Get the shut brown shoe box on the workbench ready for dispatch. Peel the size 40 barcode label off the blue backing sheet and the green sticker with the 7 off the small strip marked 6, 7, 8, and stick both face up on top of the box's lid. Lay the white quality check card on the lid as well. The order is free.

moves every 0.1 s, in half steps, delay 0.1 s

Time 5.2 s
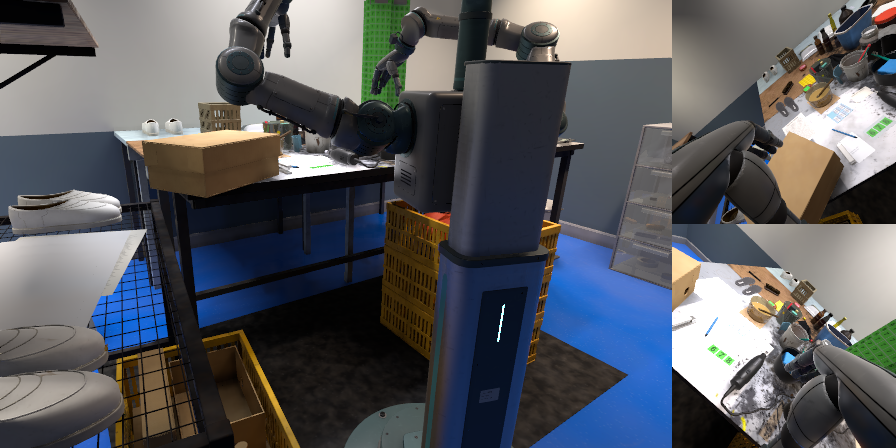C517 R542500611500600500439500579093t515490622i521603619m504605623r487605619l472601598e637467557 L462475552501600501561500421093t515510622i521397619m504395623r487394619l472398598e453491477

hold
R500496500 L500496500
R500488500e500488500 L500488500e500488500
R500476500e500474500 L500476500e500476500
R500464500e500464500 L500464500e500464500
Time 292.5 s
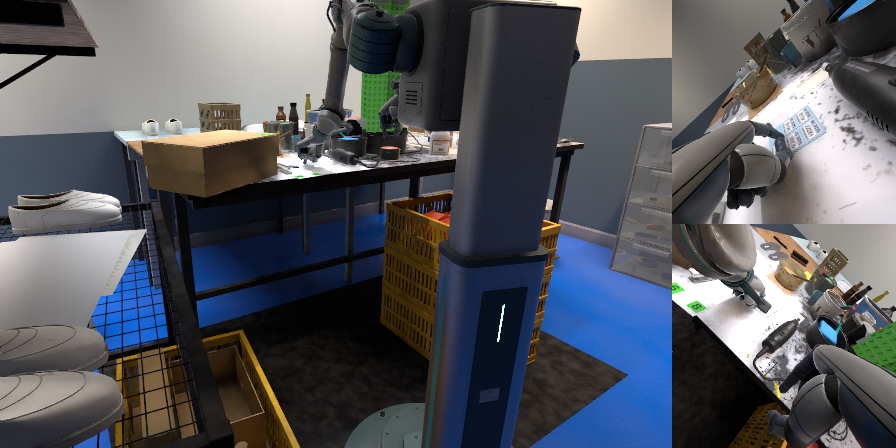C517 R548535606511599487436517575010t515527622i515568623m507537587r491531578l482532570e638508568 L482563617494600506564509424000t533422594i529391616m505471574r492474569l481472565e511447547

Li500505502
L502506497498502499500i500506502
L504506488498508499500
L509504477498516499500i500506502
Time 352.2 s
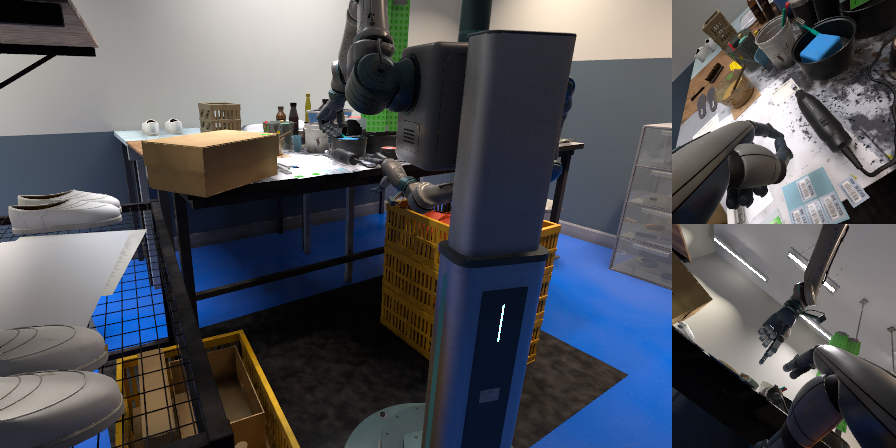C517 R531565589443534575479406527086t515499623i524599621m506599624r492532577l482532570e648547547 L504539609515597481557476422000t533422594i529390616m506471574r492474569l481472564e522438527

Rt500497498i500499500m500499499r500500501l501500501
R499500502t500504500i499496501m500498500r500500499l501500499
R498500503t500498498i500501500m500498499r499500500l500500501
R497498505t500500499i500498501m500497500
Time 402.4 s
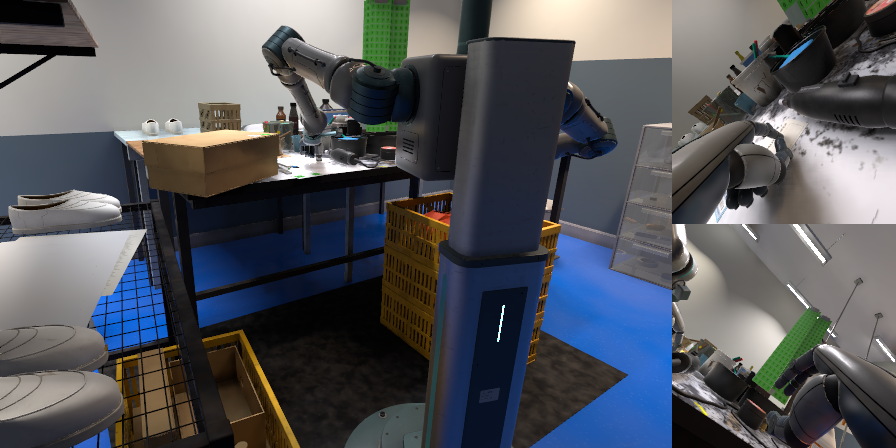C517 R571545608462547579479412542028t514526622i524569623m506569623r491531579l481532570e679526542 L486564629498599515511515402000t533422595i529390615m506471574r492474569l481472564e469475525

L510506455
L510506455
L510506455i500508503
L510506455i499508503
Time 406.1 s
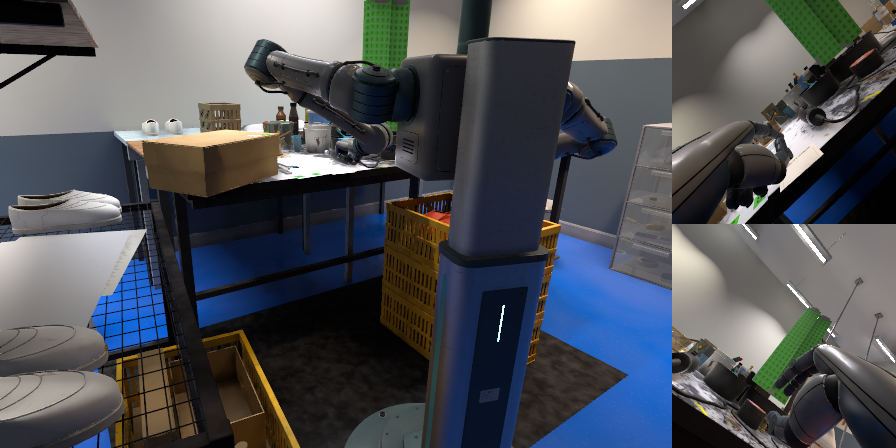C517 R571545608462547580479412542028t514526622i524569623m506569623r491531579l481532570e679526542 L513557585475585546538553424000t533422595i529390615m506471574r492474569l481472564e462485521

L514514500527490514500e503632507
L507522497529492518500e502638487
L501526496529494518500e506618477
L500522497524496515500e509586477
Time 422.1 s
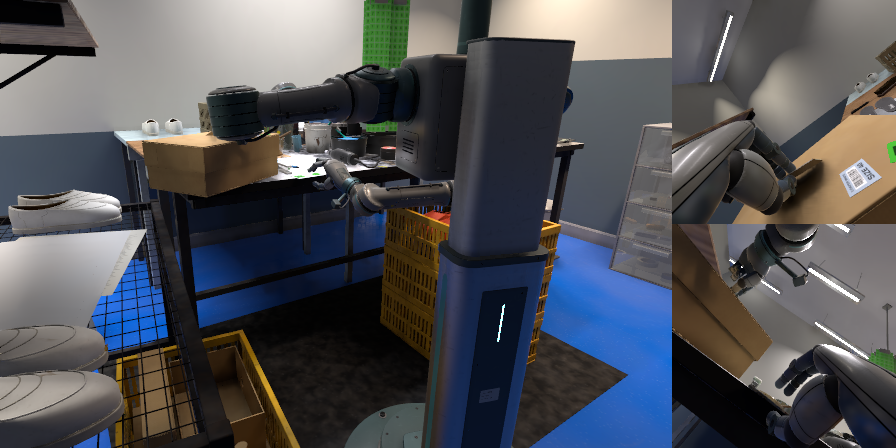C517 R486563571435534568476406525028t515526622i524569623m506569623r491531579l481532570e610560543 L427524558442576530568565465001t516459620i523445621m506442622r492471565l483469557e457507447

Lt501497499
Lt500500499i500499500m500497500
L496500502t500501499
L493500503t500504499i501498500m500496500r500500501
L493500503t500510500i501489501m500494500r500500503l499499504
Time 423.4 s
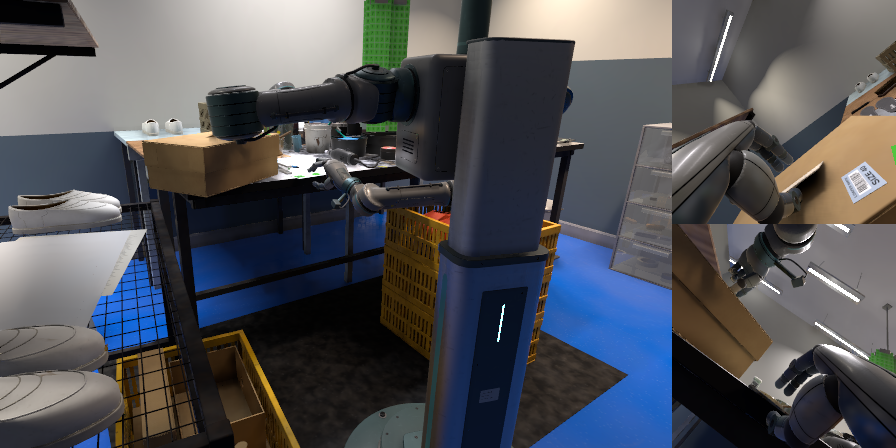C517 R486563572435535568476406525028t515526622i524569623m506569623r491531579l481532570e610560543 L426524558442576530568565465030t515475622i524430623m506430623r491469576l482468567e457507448

L520498489r500500501e503494492
L512500494
L504500498
L500500500
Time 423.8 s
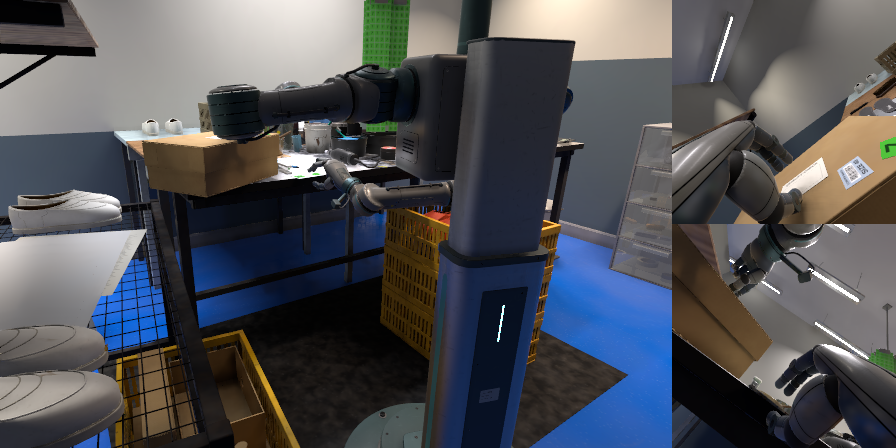C517 R486563571435534568476406525028t515526622i524569623m506569623r491531579l481532570e610560543 L430524556442576530568565465031t515475622i524430623m506430623r491469579l482468570e458506446

hold
R499500502 L500496500
R494500505 L497478500
R490498510t501501500i500502500m500499500 L494454498t500502500i500498500m500498500
R489498512t501506499i499500500m500497499r500500498l501500499 L482432494500498497500
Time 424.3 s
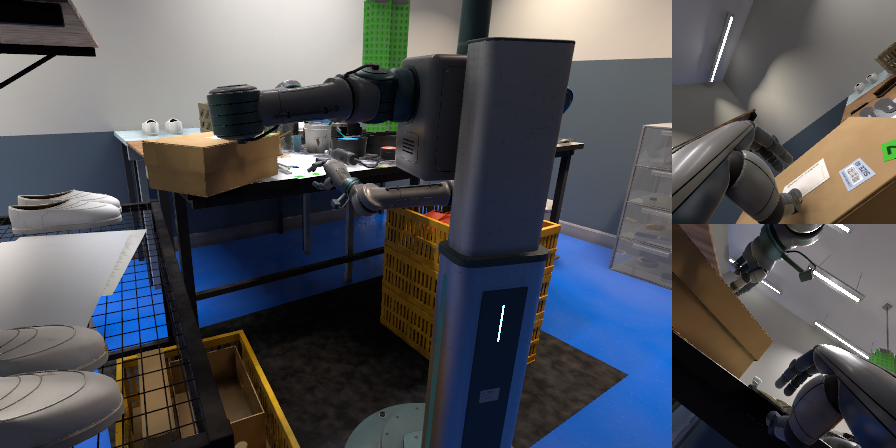C517 R485563572435534568476406525028t515526622i524569623m506569623r491531579l481532570e609560544 L429520556442576530568565465031t515475622i524430623m506430623r491469579l482468570e458507446

R492500511t500502500i500498500m500498500r500500499l501500501 L468416490498498496500t500507500i500493500m500493500
R493500510 L453416486496496495500
R494500505t500501500m500497500 L443422484496496495500t501506500i500494500m500494500
R495500504i500498500 L437424482497496493500t500507500i500493500m500493500
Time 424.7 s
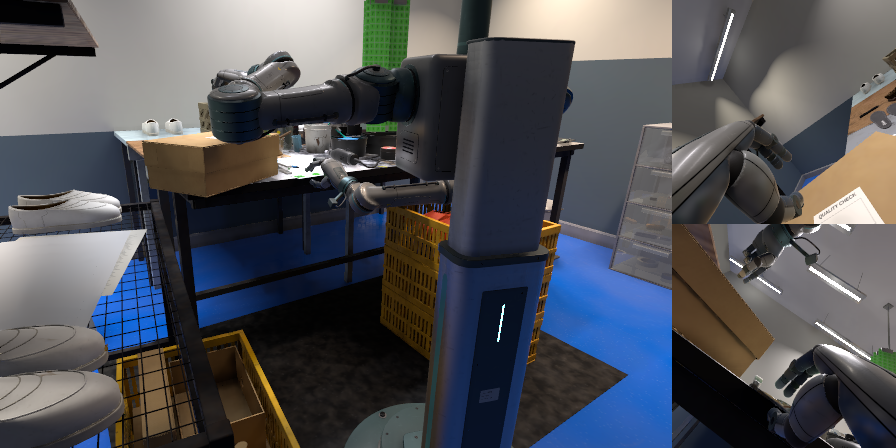C517 R483562575435534568476406525024t515529622i524568623m506567623r491531578l482532570e607559545 L421503554444578527570562466043t515481622i524423623m506423623r491469579l482468570e457507448

Rt500504500i500498500m500495500 L439430482497496493500
Ri500498500 L452444485498496496500t500506500i500494500m500494500
Rt500503500i500497500 L465458490500496497500t500504500
L483480496
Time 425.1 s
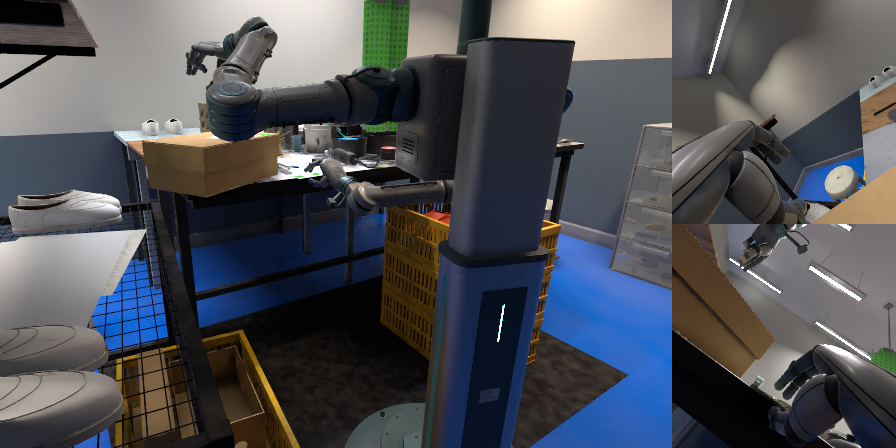C517 R483562575435534568476406525017t515532622i524566623m506562623r491531578l482532570e607559545 L410489550447581524574558466057t515488622i524416623m506417623r491469579l482468570e455505452

Ri500497500
Rt500499500
Rt500504499i499500500m500497499l500500499
Rt500504500i500497500m500496500l500501500
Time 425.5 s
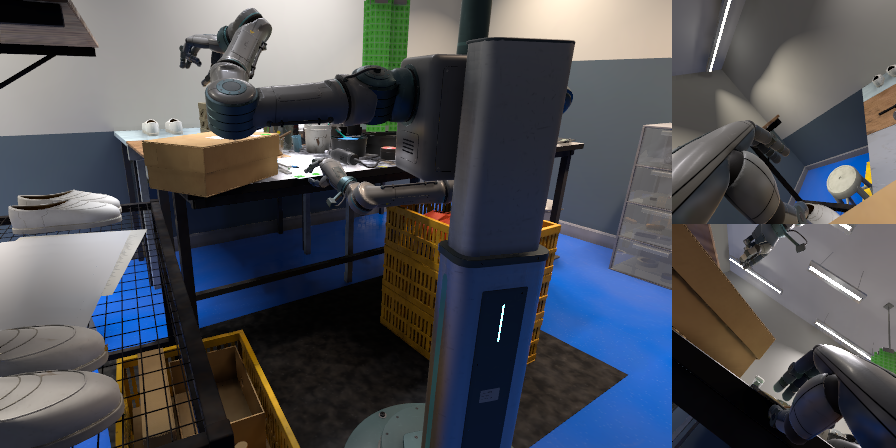C517 R483563575435534568476406525014t515533622i524563623m506562623r491531578l482532570e607559545 L408488550447581524574558467059t515490622i524415623m506415623r491469579l482468570e455505452

Rm500497500
hold
Ri500497499
Rt500504499i500499500m500497499l501500500
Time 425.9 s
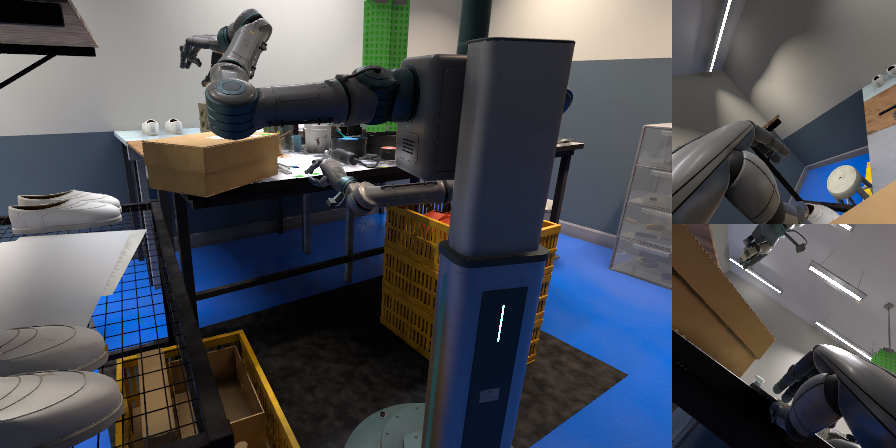C517 R483563575435535568476406525007t515537622i524560622m506558623r491531578l482532570e607559545 L408488550447581524574558467059t515490622i524415623m506415623r491469579l482468570e455505452

Rt501510496i499496499m500494498r501499496l501499497
Rt500503500i501500500m500496500r501500500l501500501
Ri500499500m500497501
Rt499495502m500502501r500500501
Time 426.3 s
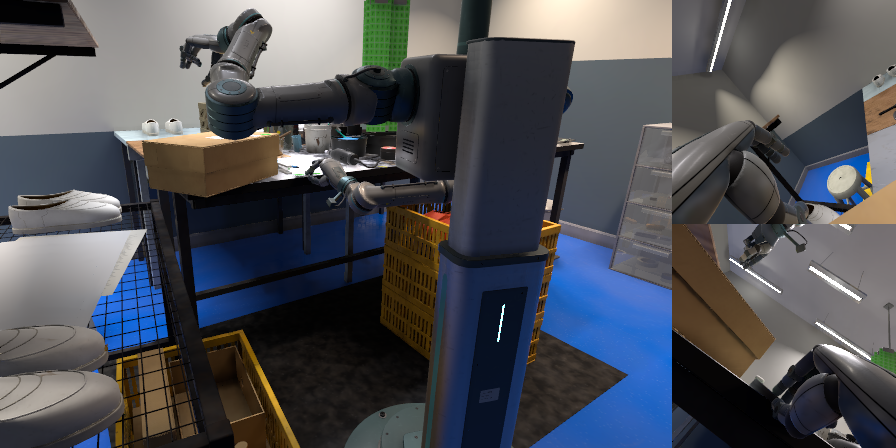C517 R483563575435534568476406525001t516541621i524558622m507555622r492531577l482532569e607559545 L408488550447581524574558467059t515490622i524415623m506415623r491469579l482468570e455505452

Ri500501500
Ri500496499
hold
Ri500496499
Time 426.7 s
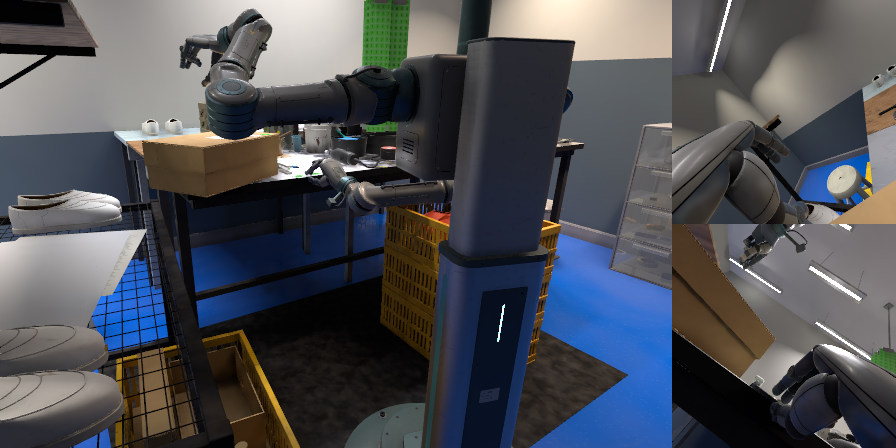C517 R483563575435535568476406525005t515537622i524557622m507557623r492531578l482532570e607559545 L408488550447581524574558467059t515490622i524415623m506415623r491469579l482468570e455505452

Rt500503499i499500500m500498499
Rt501510497i499497499m499495498r500500498l500500499
Rt500505500i500498499m500495500r499500500l500500501
Rt500501500l500500501
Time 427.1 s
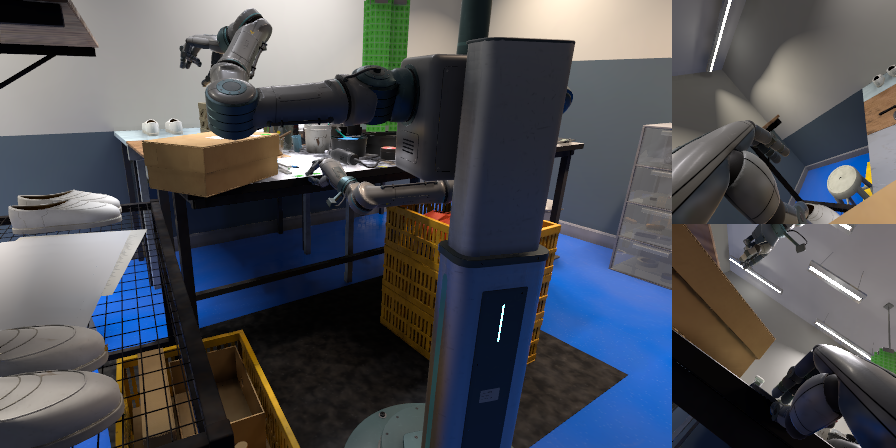C517 R483563575435535568476406525000t515541621i523554621m506555622r492531578l482532570e607559545 L408488550447581524574558467059t515490622i524415623m506415623r491469579l482468570e455505452

Rt500502499i500499500m500500499l500500501
Rt501510495i499498499m499497497r500499496l501500497
Rt502517492i498495499m499494496l502499496
Ri498493498
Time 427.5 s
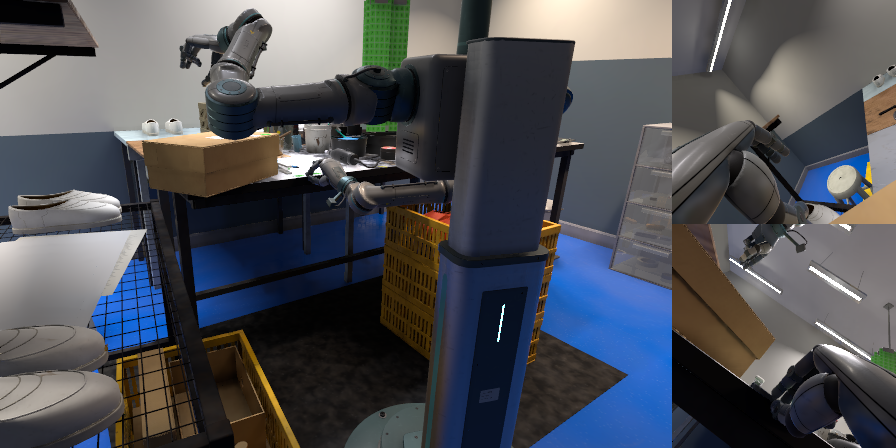C517 R483563575435534568476406525000t515541621i523554621m506554622r491531578l482532570e607559545 L408488550447581524574558467059t515490622i524415623m506415623r491469579l482468570e455505452

Rm500493497r500499496l502500496
R502496501r500499496l502500496
R503480500500500497500r500499496
R506462502496500495500r500499496l501499496
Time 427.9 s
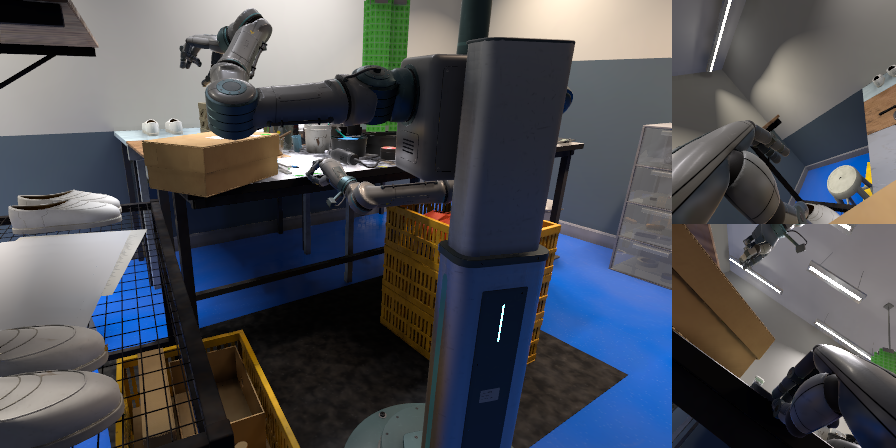C517 R483562575435535568476406525000t515542621i523553621m507553622r491530573l484531563e607558545 L408488550447581524574558467059t515490622i524415623m506415623r491469579l482468570e455505452

R518446520490500490500e525498513
R530440544485500487500r500499496l500499497e535492523
R534446559486500485500r500499496l500500498e536480533
R532456569486500485500e532470542
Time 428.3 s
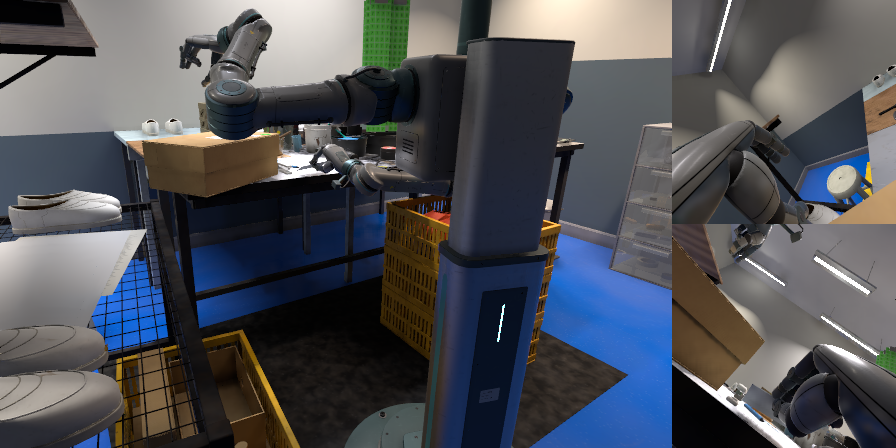C517 R488551581438545565468411532000t515542621i523553621m507553622r492529570l484530560e614556550 L408488550447581524574558467059t515490622i524415623m506415623r491469579l482468570e455505452

R521474578486500488500r500500496l500501498e522468542
R510488586488500489500e509466539
R502500587490500490500e501468533
R498510586491500491500r500500497e495470528
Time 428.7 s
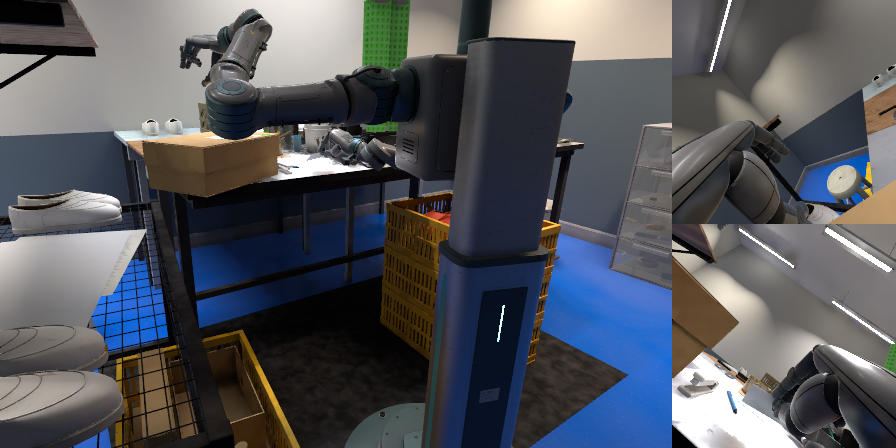C517 R492546598443556560460417540000t515542621i523553621m507553622r492528566l483531557e616549558 L408488550447581524574558467059t515490622i524415623m506415623r491469579l482468570e455505452

R497522574492500494500e491476520
R497528559492500494500e491482513
R499530533495500494500e492494504
R500526510
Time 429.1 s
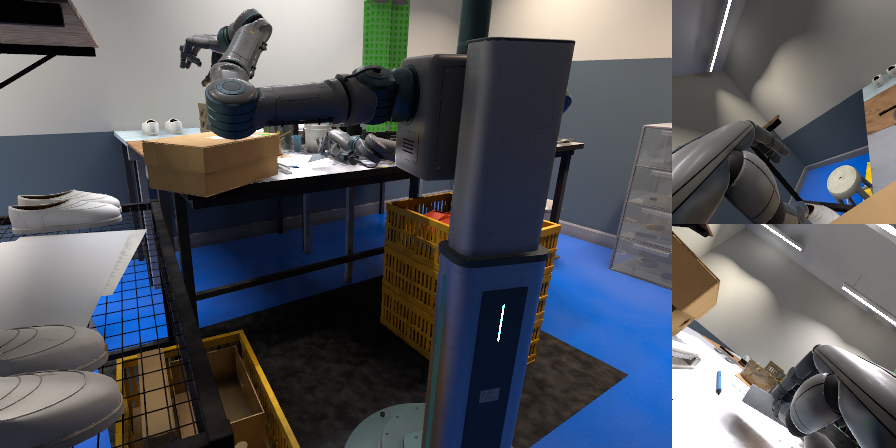C517 R491552613446563556456422545000t515542621i523553621m507553622r492528565l483531556e614545561 L408488550447581524574558467059t515490622i524415623m506415623r491469579l482468570e455505452

R500522500498500499500
R501516498497500498500
R502514497493500493500
R503514495490500490500
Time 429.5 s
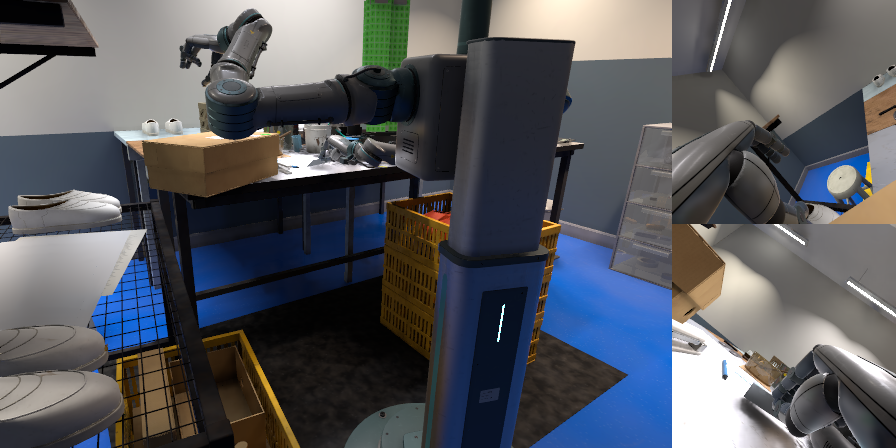C517 R491556613448565555454424547000t515542621i523553621m507553622r492528565l483531556e614545562 L408488550447581524574558467059t515490622i524415623m506415623r491469579l482468570e455505452

R503512495490500490500
R502508497491500491500t502510496i499496499m499495498
R500502500t500503499i500499500m500499500r500500499
R499498502t500499500i500501500m500501500r500500501
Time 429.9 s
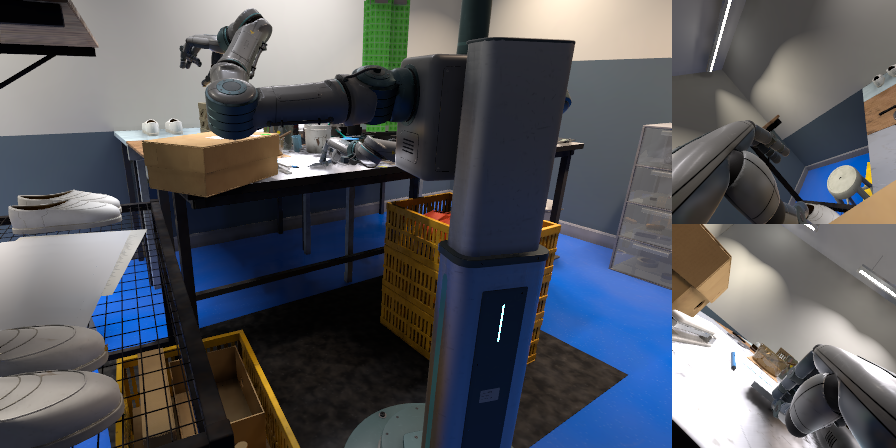C517 R492558612452572550450431551000t515541621i523553621m506553622r492528565l483531556e615543563 L408488550447581524574558467059t515490622i524415623m506415623r491469579l482468570e455505452

R498494503t500497500i500503501m500504500r499500500
R497492505t500501499i500501500m500501499r500500499
R495494504t500499500i500502501m500502500r500500499
R496496502t500493500i500507501m500507500r500500503l500500505
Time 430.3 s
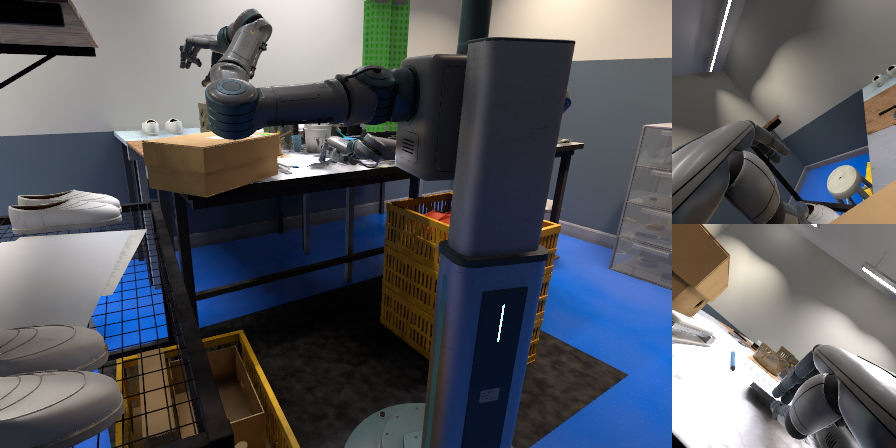C517 R492557613452572550449431551001t515540621i523555621m507556622r492528566l483531557e614542564 L408488550447581524574558467059t515490622i524415623m506415623r491469579l482468570e455505452

R499496502t500486501i501515502m500514501r500501506
R500496500t500487501i501513501m500513501l499501510
R501496498i501510501l500500505
R502498497t500496500i500503499r500501503l500500503
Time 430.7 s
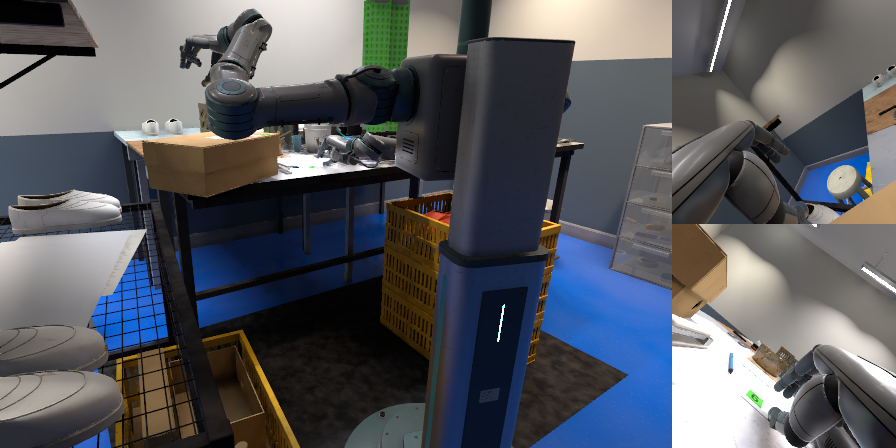C517 R491556613452572550449431551026t515527622i524568623m507569623r492529572l482531564e614541564 L408488550447581524574558467059t515490622i524415623m506415623r491469579l482468570e455505452

R507500493i500501500r500501503l500501502
R513500489e512510494
R516500484r500501503l500501502
R517500483r500501503l500501502
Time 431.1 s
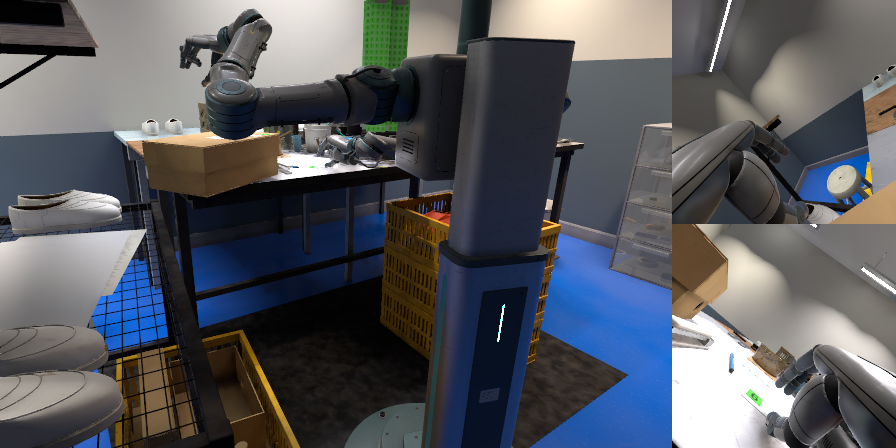C517 R493556611452572550449431551030t515525622i524570623m507570623r492530575l482532566e616543564 L408488550447581524574558467059t515490622i524415623m506415623r491469579l482468570e455505452

Rl500500504
R502500497l500500504
Rl500500503
hold
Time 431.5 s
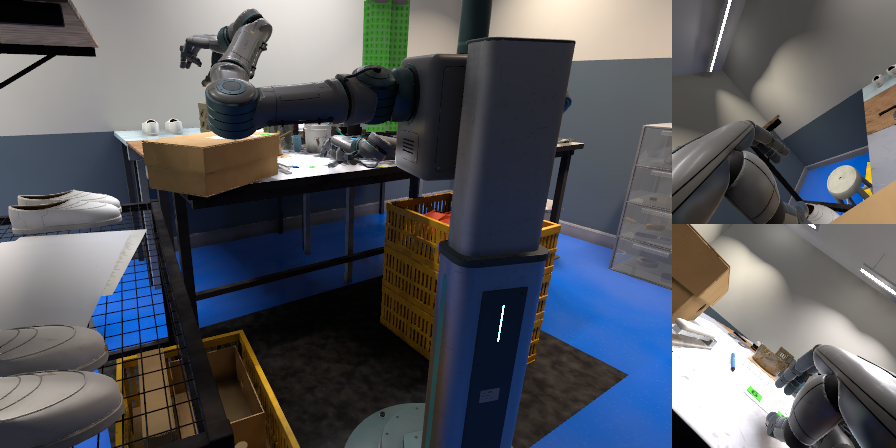C517 R495556609452572550449431551031t515525622i524570623m507570623r492531578l482532570e618543564 L408488550447581524574558467059t515490622i524415623m506415623r491469579l482468570e455505452

R501496498t500498500i500502500m500502500 Lt500503500i500497500m500497500
R505484496
R511468491t500495500i500505500m500505500 Lt500505500i500495500m500495500
R523450485e521484512 Lm500496500
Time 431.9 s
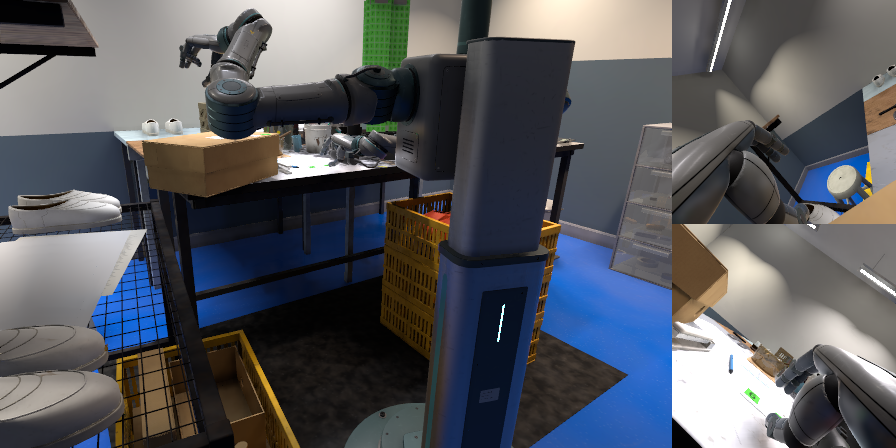C517 R496554609452572550449431551034t515523622i524572623m507572623r492531578l482532570e618542564 L408488550447581524574558467064t515492622i524412623m506413623r491469579l482468570e455505452

R535440481500502500500t500494500i500505500m500506500e531484512 Lt500506500i500495499m500494500
R549444483502506501500t500494500i500505500m500505500e539484511
R560454488502508501500t500494500i500505500m500505500e547486506 Lt500506500i500495499m500495500
R566464490502510501500t500493501i500507500m500506500e550488501
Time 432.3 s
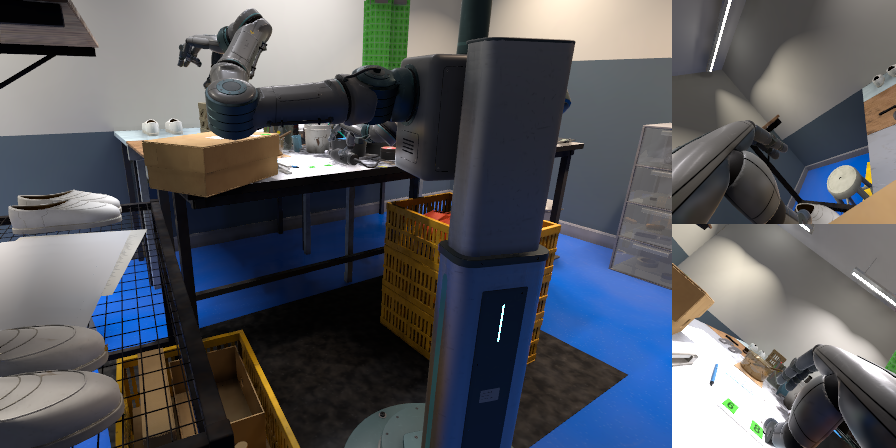C517 R506541605453571552452430553048t515516622i524579623m507579623r492531578l482532570e628538567 L408488550447581524574558467077t515498622i524407622m506406623r491469579l482468570e455505452

R570466491502510501500t500493501i500507500m500507500e552488500 Lt500505500i500495499m500495500
R569466493502510501500t500492500i500508500m500508500e553488498
R569466493500510500500t500493500i500506500m499507500e552486495 Lt500505500i500495499m500494500
R569466493500510500500t500492500i500507499m499507500e551484494
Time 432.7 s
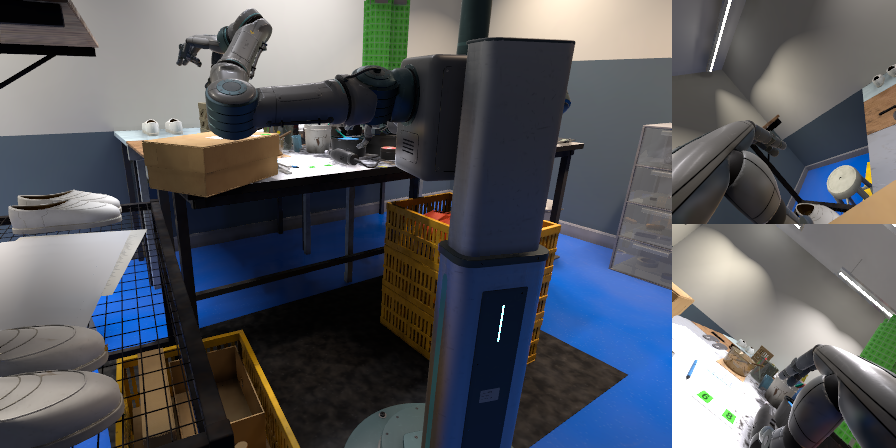C517 R520534603456570556456429555063t515508622i524587623m507587623r492531578l482532570e637536567 L408488550447581524574558467086t515503622i524402621m506402623r491469579l482468570e455505452

R565468492502510501500t500494500i500506499m500506500e549482493 Lt500506500i500495499m500494500
R553474494502508501500t500495500i500505499m500505500e539484493
R540482496500506500500e528488495
R518492498
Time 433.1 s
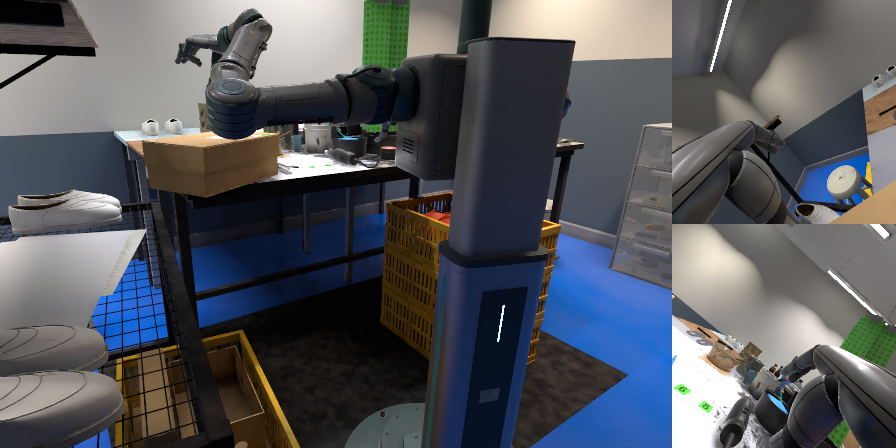C517 R534527602459570559460428557078t515501622i524594622m506594623r492531578l482532570e649532565 L408488550447581524574558467093t514509622i524397619m506396623r491469579l482468570e455505452

hold
hold
R500500500
hold
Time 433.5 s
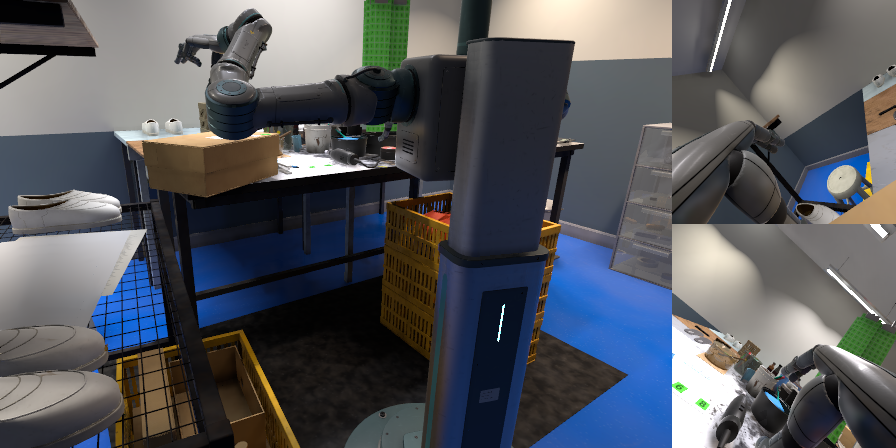C517 R534527602460570559460428557079t515500622i524594622m506595623r492531578l482532570e649532565 L408488550447581524574558467093t514509622i524397619m506395623r491469579l482468570e455506452

hold
hold
hold
hold
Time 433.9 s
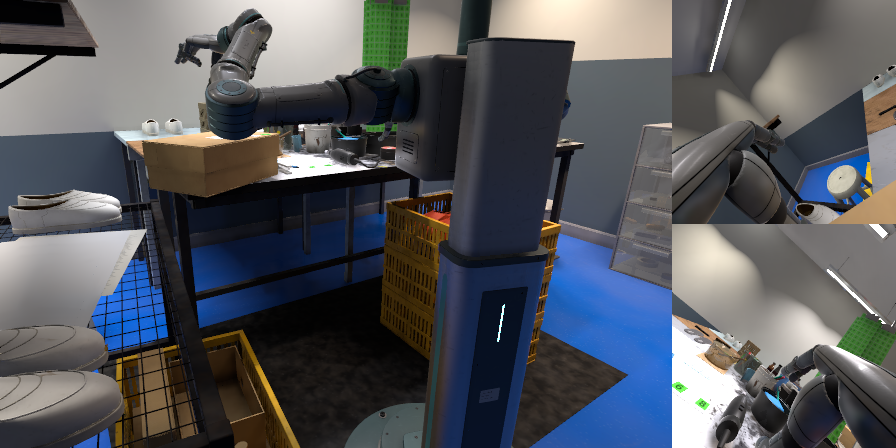C517 R534527602460570559460428557079t515500622i524594622m506595623r492531578l482532570e649532565 L408488550447581524574558467093t514509622i524397619m506395623r491469579l482468570e455506452

hold
hold
hold
hold
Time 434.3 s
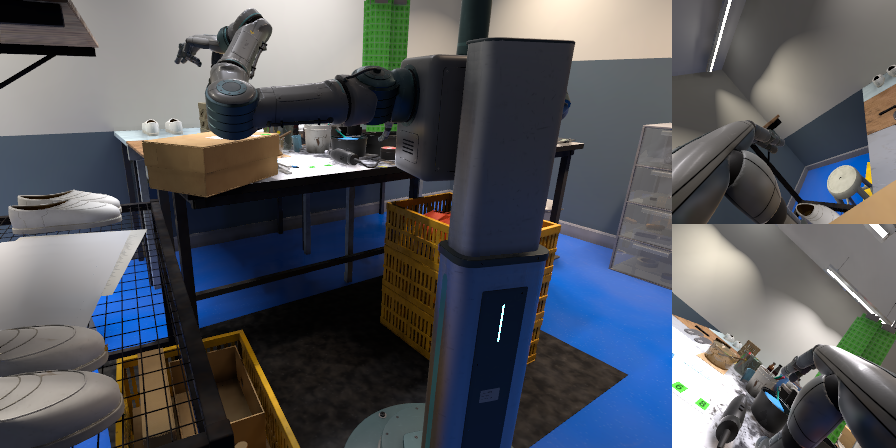C517 R534527602460570559460428557079t515500622i524594622m506595623r492531578l482532570e649532565 L408488550447581524574558467093t514509622i524397619m506395623r491469579l482468570e455506452

done
